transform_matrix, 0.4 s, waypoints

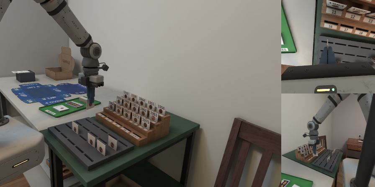R 101 466 941, 0 -1 -100, 100 4 0, 1. Base. Camera 733 -133 1238, -50 82 -28, 84 54 8
matrix: -0.037 0.999 0.003 0.101 0.999 0.037 -0.005 0.466 -0.005 0.003 -1.000 0.941; gripper: 0.001
base: 0.000 0.000 0.000

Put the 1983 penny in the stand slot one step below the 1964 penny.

matrix: -0.788 0.616 -0.001 0.111 0.616 0.788 -0.008 0.517 -0.004 -0.007 -1.000 0.928; gripper: 0.003
